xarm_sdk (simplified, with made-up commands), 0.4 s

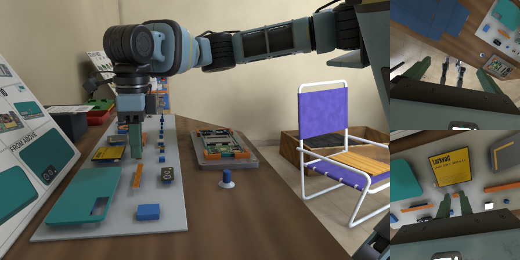R 597 -281 20, 0 0 -100, -25 -97 0, 22. L 500 73 284, 0 0 -100, 0 -100 0, 110. Base. Camera 669 261 226, -33 -90 -30, -94 35 -1
right.set_servo_cartesian([597.2, -280.7, 20.0, -179.8, 0.0, -14.7])
right.set_gripper_position(168)
left.set_servo_cartesian([499.9, 72.6, 284.1, 180.0, 0.0, 0.0])
left.set_gripper_position(850)
base.move(0.0, 0.0, 0.0)

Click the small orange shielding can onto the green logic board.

right.set_servo_cartesian([597.2, -280.7, 15.6, -179.8, 0.0, -14.7])
base.move(0.0, -0.1, 0.0)
